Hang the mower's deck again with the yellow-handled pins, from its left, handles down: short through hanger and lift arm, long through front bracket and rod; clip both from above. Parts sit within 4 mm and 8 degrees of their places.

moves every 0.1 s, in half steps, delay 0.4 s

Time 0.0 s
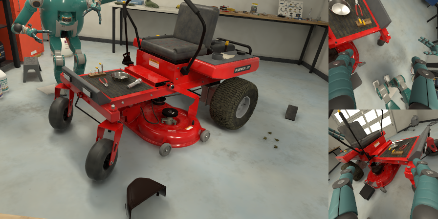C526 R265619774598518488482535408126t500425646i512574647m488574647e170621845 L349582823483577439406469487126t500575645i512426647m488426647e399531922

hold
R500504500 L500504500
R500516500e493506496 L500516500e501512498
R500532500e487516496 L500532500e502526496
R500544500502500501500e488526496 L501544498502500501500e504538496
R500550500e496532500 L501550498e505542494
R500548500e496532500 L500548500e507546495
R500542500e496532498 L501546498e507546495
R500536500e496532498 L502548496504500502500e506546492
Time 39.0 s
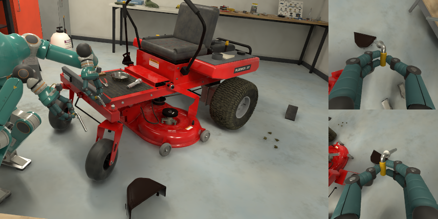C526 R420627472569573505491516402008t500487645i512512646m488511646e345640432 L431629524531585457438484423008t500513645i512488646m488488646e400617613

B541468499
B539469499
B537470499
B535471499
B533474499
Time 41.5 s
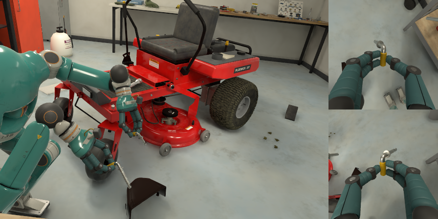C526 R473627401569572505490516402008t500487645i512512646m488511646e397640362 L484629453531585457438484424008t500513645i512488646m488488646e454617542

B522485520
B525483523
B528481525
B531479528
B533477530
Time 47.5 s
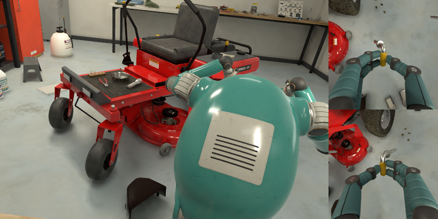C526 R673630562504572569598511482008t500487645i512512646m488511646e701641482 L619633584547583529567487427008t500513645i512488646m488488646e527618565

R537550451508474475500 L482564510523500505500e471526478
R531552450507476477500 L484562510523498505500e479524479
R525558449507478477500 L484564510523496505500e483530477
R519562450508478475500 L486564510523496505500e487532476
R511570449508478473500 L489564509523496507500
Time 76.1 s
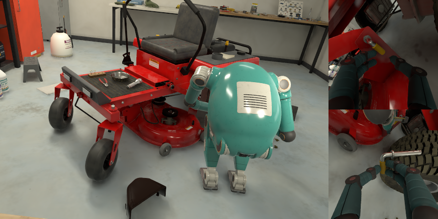C526 R666719694456557569524433570007t500487645i512512646m488510646e718693584 L604733752462532587572569507030t500524645i512477647m488477646e567686666

L508492511
L496496512e499492511
L492500511
L490500510
L493500508
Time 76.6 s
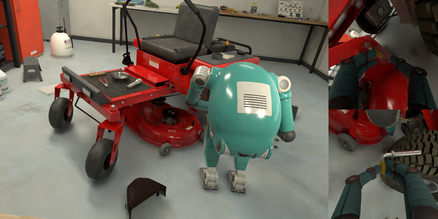C526 R666719694456557569524433570007t500487645i512512646m488510646e718693584 L610730751462532587572569507030t500524645i512477647m488477646e570686666

hold
L500500500
L507500492i500499500
L511500488
L507500490
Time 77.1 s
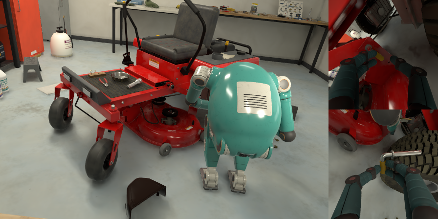C526 R666719694456557569524433570007t500487645i512512646m488510646e718693584 L608729754462531587572569507029t500524645i512478647m488477646e570685668

L502500496
hold
hold
L522492471496504491500i500501500
L542484443492510482500t500496499i500503499m500503499
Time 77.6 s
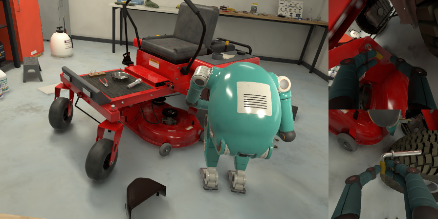C526 R666719694456557569524433570007t500487645i512512646m488510646e718693584 L609729752462532587572569507030t500524645i512477647m488477646e570686667

L537482447488512475500t500501500i500501500m500499500e466508484
L523482465487512473500t500496499i500503499m500502499e458500493
L514482478485514474500t500501501i500499501m500499501
L510484485483514473500
L508484489480512473500
L510482490478512472500
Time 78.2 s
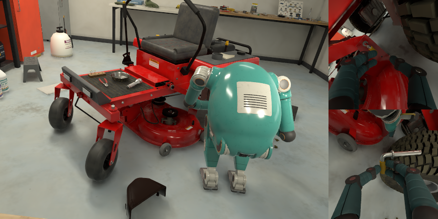C526 R666719694456557569524433570007t500487645i512512646m488510646e718693584 L616727743471540587580560499027t500522645i512479646m488479646e566687664

L512480486478512474500
L514478483478512474500
L521474477478512474500e473488504
L527470471479512475500e479488505
L534466462480512473500e486494501
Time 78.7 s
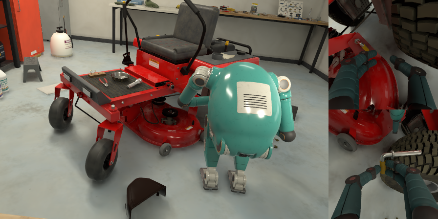C526 R666719694456557569524433570007t500487645i512512646m488510646e718693584 L620722738495560580591536480029t500523646i512478647m488477647e554686663

L542464452480512473500e489498499
Ri500483492m500485493 L547462446483514473500
L555460441483514473500
L558462438483514473500
L558462438481514472500e511508492
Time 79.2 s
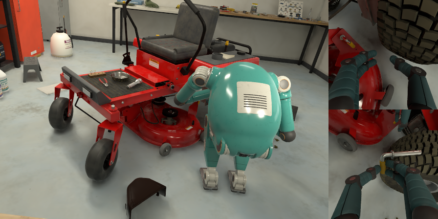C526 R666719694456557569524433570007t500487645i512512646m488510646e718693584 L627715730519573566593507465029t500524646i512478647m488477647e548684663

L555466444481514472500e509506496
L552470451482512474500e510508494
L541480463485510478500e508508493
L528488474489508483500
L517494484491506488500
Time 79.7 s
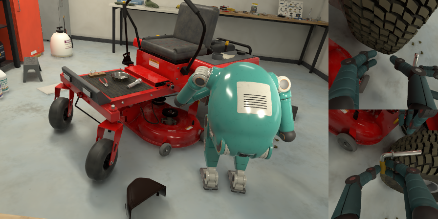C526 R666719694456557569524433570007t500487645i512512646m488510646e718693584 L642705714546574549586476454029t500524646i512478647m488477647e549686661

L512496491493506492500
L506498497
hold
hold
hold
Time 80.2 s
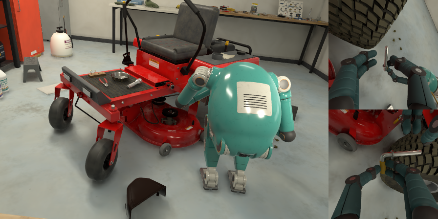C526 R666719694456557569524433570007t500487645i512512646m488510646e718693584 L653699704563569534575455452029t500524646i512478647m488477647e551688659

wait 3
L512510504502500501500t500497499i500503499m500502499
L520520509503500504500t500489496i500509497m500509497
L524522511t500497499i500503499m500503499
L520520509502500501500t500489497i500509498m500508498
L517516507t500502502i500499501m500499501
L511512506t500496500i500503500m500503500
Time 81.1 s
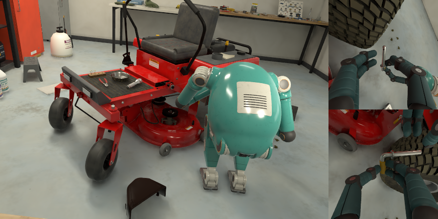C526 R666719694456557569524433570007t500487645i512512646m488510646e718693584 L654700704565569533574454451028t500523646i512478647m488478647e552688659

L505506503t500505502i500496501m500498501
L502502501m500498501
Li500497501
hold
hold
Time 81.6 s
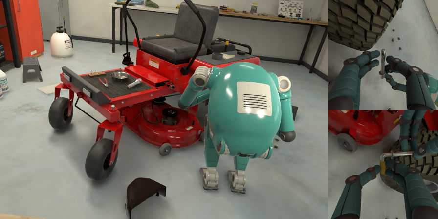C526 R666719694456557569524433570007t500487645i512512646m488510646e718693584 L659705706564569534574455450014t500516644i512485646m488484645e557689660

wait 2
L501502503
L503504504
Lt500497499i500503499m500502499
Lt500501500i500501500m500499500
Lt500497499i500503499m500502499
Lt500498501i500502501m500502501
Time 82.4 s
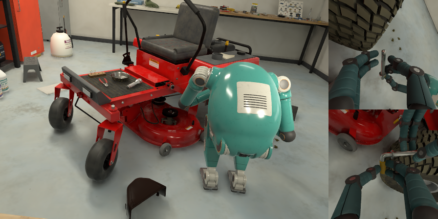C526 R666719694456557569524433570007t500487645i512512646m488510646e718693584 L660705706564569534574455450020t500519645i512482647m488482646e557689659

Lt500497501i500504501m500503501
Lt500497501i500504501m500503501
Lt500495500i500506500m500505500
Lt500495500i500506500m500505500
Lt500495500i500506500m500505500
Lt500500499i500501499m500505500
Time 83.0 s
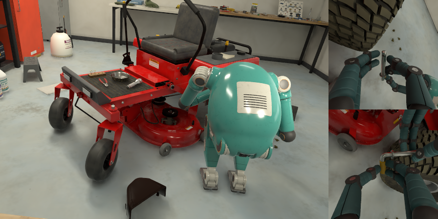C526 R666719694456557569524433570007t500487645i512512646m488510646e718693584 L660705707564569534574455450014t500516646i512485647m488484647e557689660

Lt500498499i500503499m500501500
Lt500494497i500506497m500503498
Lt500489496i500508497m500505497
Lt500487495i500510496m500508496
hold
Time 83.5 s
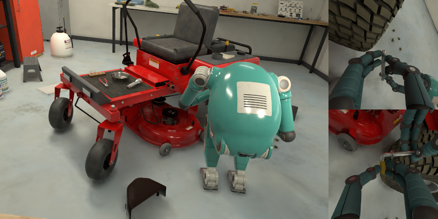C526 R666719694456557569524433570007t500487645i512512646m488510646e718693584 L660705707564569534574455450007t500513646i512489647m488489647e557689660

Li500510496
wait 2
Lt500495498i500505498m500504499
Lt500499500i500500501m500500501
Lt500501500i500498500m500498500
Lt500503500i500497500m500497500
Lt500504499i500496499m500496499
hold
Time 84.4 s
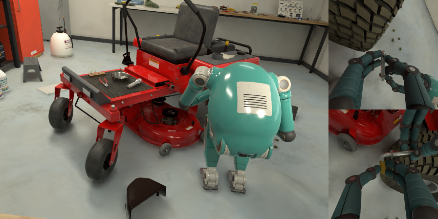C526 R666719694456557569524433570007t500487645i512512646m488511646e718693584 L660706707564569534574455450003t500511645i512491647m488490646e557689660

Lm500498500
Lt500501500i500498500
hold
hold
L498500499
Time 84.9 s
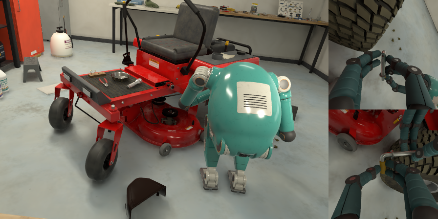C526 R666719694456557569524433570007t500487645i512512646m488510646e718693584 L660705707564569534574455450012t500515645i512486647m488486646e557689660

L496496498
L495496497m500499500
hold
L500500500
Lt500497500i500505499m500504500
Lt500496500i500506499m500505500
Li500506500
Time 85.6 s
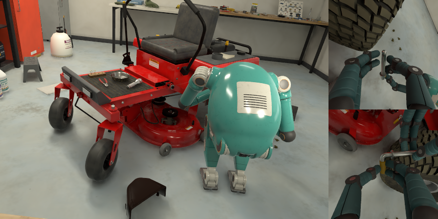C526 R666719694456557569524433570007t500487645i512512646m488510646e718693584 L659705706564569534574455450014t500516645i512485647m488485646e557689659

Lt500496500i500505500m500505500
Lt500501500i500499500m500505500
Lm500502500
Lt500495498i500504498m500502498
Lt500490496i500508497m500505497
Lt500487495i500510497m500507497
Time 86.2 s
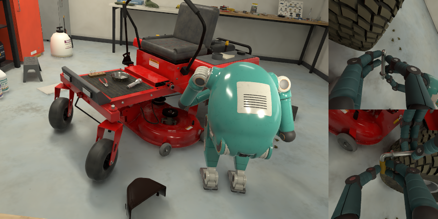C526 R666719694456557569524433570007t500487645i512512646m488510646e718693584 L659705706564569534574455450007t500513646i512489647m488489647e557689659

Lt500489496
hold
Lm500508497
hold
Rt500514494i500488495m500489496 Lt500488494i500510495m500509496
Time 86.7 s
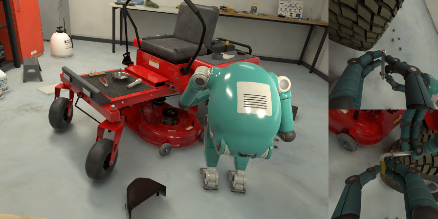C526 R666719694456557569524433570007t500487645i512512646m488510646e718693584 L659705706564569534574455450005t500512645i512490646m488490646e557689659

Rt500505498i500496498m500496498 Lt500483491i500514493m500513494
Rt500499500i500501500m500501500 Lt500482491i500515493
Rt500498500i500502500m500502500 Lm500514494
Rt500497500i500503500m500503500
Rt500496500i500504500m500504500
Rt500493500i500508500m500508500
Rm500508500
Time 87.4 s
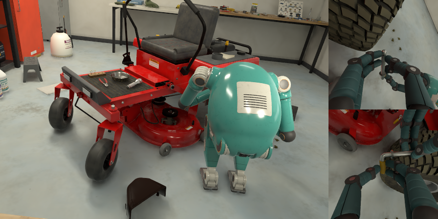C526 R666719694456557569524433570010t500485645i512513646m488512646e718693584 L659705706564569534574455450004t500512645i512491646m488490646e557689659

Rm500506501
hold
hold
Rm500501500
hold
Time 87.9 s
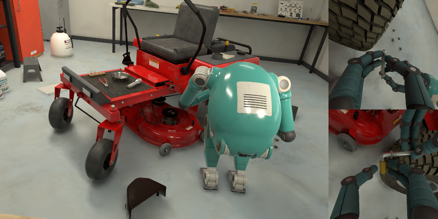C526 R666719694456557569524433570025t500478645i512520646m488520646e718693584 L659705706564569534574455450004t500512645i512491646m488490646e557689659

R499500497504500502500 L497502501494494499500
R499500493507502504500 L493506501486490497500
R500502491510504503500 L491508500480486496500e500502496
R499502490512504504500 L489512499476484494500
R499502488514504508500 L489512499474482493500
R499502486514504508500 L488514498472480494500
R499502486514504508500 L488514498470478493500
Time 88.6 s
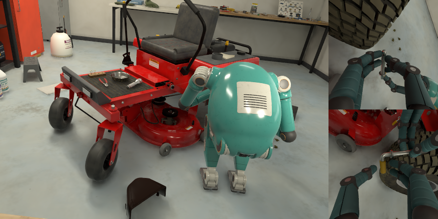C526 R666719693456554572526431568028t500477645i512522646m488522647e718692582 L658706706563570532576451458004t500512645i512491646m488490646e557690659

R499502488514506508500 L488516496472480494500
R501502489512506507500 L489514494474482493500
R499500488511504506500 L489512494478484495500
R500500491507502504500 L494510494484488496500
R500500496505502503500 L495506497489492499500
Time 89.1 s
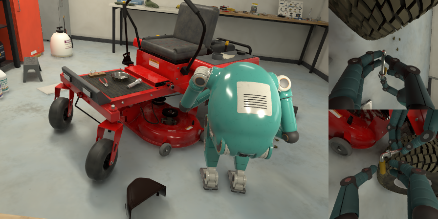C526 R665720690456542580533425557028t500477645i512522646m488522647e717688574 L655710706563574525578439487004t500511645i512491646m488490646e558692655

L496504498494496499500
Le495498504
hold
hold
hold
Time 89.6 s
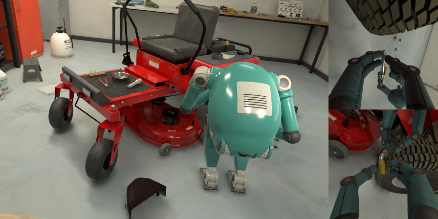C526 R665719688457533584538422550028t500477645i512522646m488522647e717686570 L653712704563575520576435506004t500511645i512491646m488490646e560694651

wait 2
R495504504502500501500t500502500i500499500m500499500
R493508510t500505499i500496499m500496499
R493506508t500504500i500495500m500495500
Rt500504500
Rt500503501i500496501m500496501
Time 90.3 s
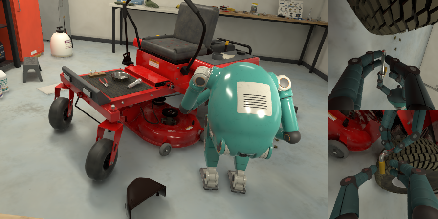C526 R665719688457533584538422550028t500477645i512522646m488522647e717686570 L653712704563575520576435506004t500511645i512491646m488490646e559694652

Rt500504500i500496500m500496500
Rt500504500i500495500m500495500
Rt500505500i500495500m500494500
Rt500504500i500495500m500495500
Rt500501500i500499500m500499500
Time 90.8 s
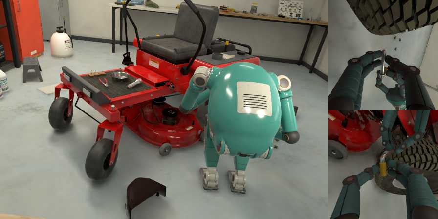C526 R664721689457533584538422550018t500482645i512517647m488517647e716687572 L653712704563575520576435506004t500511645i512491646m488490646e559694652

Rt500504498i500497498m500497498
Rt500508496i500495497m500495497
Rt500509496i500494497m500494497
hold
Rt500508497i500493498m500493498
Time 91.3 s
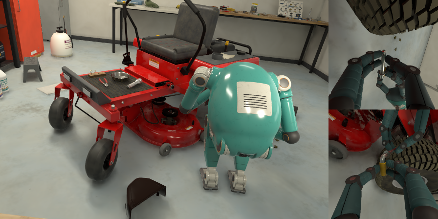C526 R664721689457533584538422550011t500485646i512513647m488513647e716687572 L653712704563575520576435506004t500511645i512491646m488490646e559694652

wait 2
Rt500514493i500489495m500488495 Lt500491496i500508497m500508497
Rt500523488i500482492m500482492 Lt500501500i500501500m500501500
Rt500525487i500480491m500480491 Lt500502500i500499500m500498500
Lt500502500i500497500m500497500
Rt500524487 Lt500503500i500496500m500496500
Lt500508500i500491500m500491500
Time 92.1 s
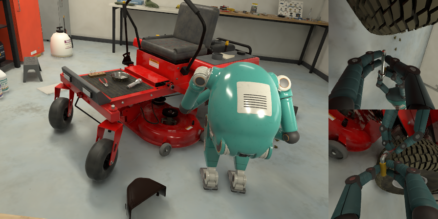C526 R664721689457533584538422550009t500487645i512512646m488512646e716687572 L653713704563575520576435506005t500512645i512491646m488490647e559694652

Lt500516500i500483500m500484500
R500500500 Lt500520500i500479500m500479500
Li500483500
hold
hold
hold
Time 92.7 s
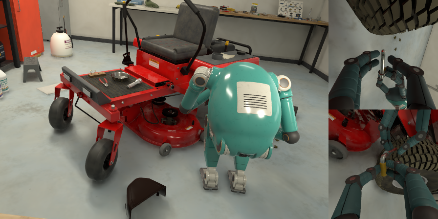C526 R664721689457533584538422550008t500487645i512512646m488512646e716687572 L653712704563575520576435506023t500521645i512482647m488481647e559694652

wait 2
L498498499
L498496499
L494492499
L487486495e499502493
L481478492e504508484
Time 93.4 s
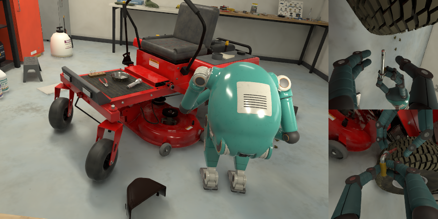C526 R664721689457533584538422550008t500487645i512512646m488512646e716687572 L653712704563575520576435506055t500537645i512465647m488465647e559694652

L477470492e500506487
L460486499507504504500
L433522510520508509500
R504502497499500497500 L416546516528512511500
R513506493497502496500 L415550515531512514500
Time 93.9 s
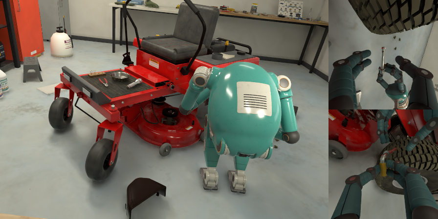C526 R664721689457533584538422550008t500487645i512512646m488512646e716687572 L650708703563575520576435506055t500537645i512465647m488464647e559694650

R518510492496502495500 L420548514531510514500
R518508492495502493500 L426546510531510514500e433482459
R519506490495502493500 L429546505532510517500e439480461
R520504488495504493500 L434544501531508519500e450482457
R517500489497504494500 L439540499530506521500
